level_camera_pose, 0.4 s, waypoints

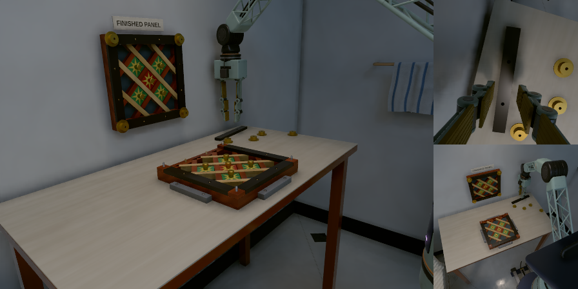R 57 274 1328, 0 100 -1, 84 0 -55, 42. Base. Camera 359, -1 29 96, 100 3 0
R514569582500600499584500445042 B500500500

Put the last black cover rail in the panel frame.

R514583582500600500584500445042
